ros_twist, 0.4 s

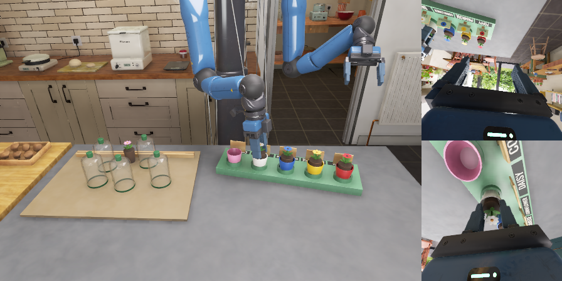R 496 -109 976, 14 10 -98, -64 77 -1, 36. L 462 283 1161, 64 -37 -67, 50 87 0, 94. Base. Camera 1232 -470 1487, -84 22 -50, 27 96 -4

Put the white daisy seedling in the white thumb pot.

right_twist: {linear: {x: 0.000, y: 0.000, z: 0.000}, angular: {x: 0.00, y: 0.00, z: 0.00}}
right_gripper: {position: 0.048}
left_twist: {linear: {x: 0.000, y: 0.000, z: 0.000}, angular: {x: 0.00, y: 0.00, z: 0.00}}
left_gripper: {position: 0.094}
cmd_vel: {linear: {x: 0.000, y: 0.000}, angular: {z: 0.000}}
